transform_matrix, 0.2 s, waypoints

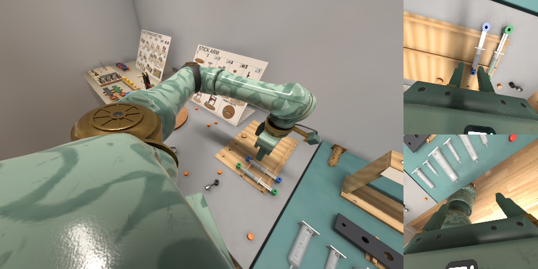R 346 -222 254, 0 0 -100, 0 -100 0, 110. L 466 241 75, 4 3 -100, -93 -36 -5, 32. Base. Head 66 46. Camera 162 74 456, 28 64 -72, 91 -41 0
right matrix: 1.000 0.001 -0.004 0.346 0.001 -1.000 -0.001 -0.222 -0.004 0.001 -1.000 0.254; gripper: 0.110
left matrix: 0.365 -0.930 0.039 0.466 -0.931 -0.364 0.031 0.241 -0.014 -0.048 -0.999 0.075; gripper: 0.032
base: 0.000 0.000 0.000
head: 1.151 0.800

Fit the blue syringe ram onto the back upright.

right matrix: 1.000 0.000 -0.001 0.347 0.000 -1.000 0.000 -0.223 -0.001 0.000 -1.000 0.254
left matrix: 0.365 -0.931 -0.003 0.460 -0.931 -0.365 0.001 0.226 -0.003 0.002 -1.000 0.065
head: 1.142 0.805
